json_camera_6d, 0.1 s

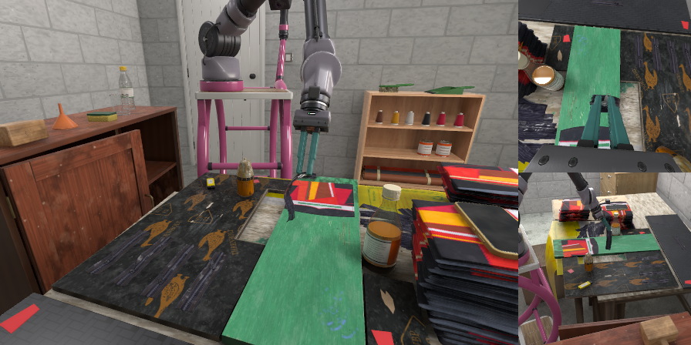R 104 -7 626, -17 97 -15, -94 -12 31, 11. Camera 381, 0 -94 -35
{"arm": {"position": [0.104, -0.007, 0.626], "rotation": [-0.282, -0.190, -0.940, -0.944, -0.122, 0.307], "gripper": 0.011}}

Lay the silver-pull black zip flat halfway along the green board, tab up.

{"arm": {"position": [0.135, 0.021, 0.626], "rotation": [-0.279, -0.192, -0.941, -0.945, -0.121, 0.305], "gripper": 0.009}}
